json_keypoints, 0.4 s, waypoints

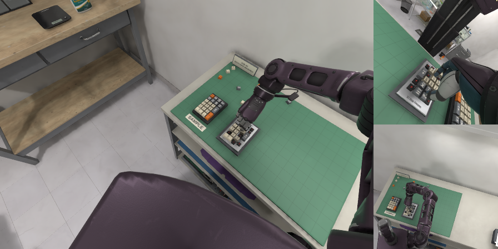R 446 -64 73, 1 0 -100, -96 27 -1, 26, tips 12 13 104, 13 66 106, 6 37 63, -9 34 55, -19 34 49. Base. Camera 107 20 588, 42 20 -89, 42 -91 0
{"arm": {"points": [444.8, -65.0, 193.1, 467.8, -70.7, 73.3, 423.6, -58.2, 73.0], "thumb": [12.0, 13.0, 104.1], "index": [12.8, 66.3, 105.6], "middle": [5.6, 36.6, 62.5], "ring": [-8.7, 33.8, 55.2], "little": [-18.5, 34.1, 48.5]}, "base": [0.0, 0.0, 0.000]}

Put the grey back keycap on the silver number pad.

{"arm": {"points": [446.0, -61.7, 193.2, 468.8, -67.8, 73.4, 424.7, -55.4, 73.1], "thumb": [11.1, 12.9, 104.1], "index": [12.8, 66.9, 105.6], "middle": [5.6, 36.6, 62.6], "ring": [-8.7, 33.7, 55.2], "little": [-18.1, 34.1, 47.4]}, "base": [12.4, 33.2, 0.179]}
